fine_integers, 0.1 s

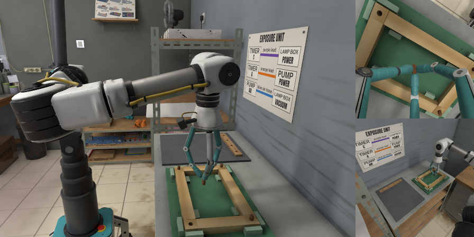R 445 -551 969, 1 1 -100, 16 99 1, 6, tips 0 -10 198, 8 5 198, -7 4 198. Base. Camera 229 -1053 1307, 25 92 -30, 96 -26 1
44495,-55059,96884,2549,31266,119,557,0,-982,19815,799,462,19822,-747,405,19842,0,0,0

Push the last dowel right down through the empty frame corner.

40650,-60466,96823,2558,31327,20,16,0,-416,19625,-12,-19,19501,60,-51,19522,4,-14,1
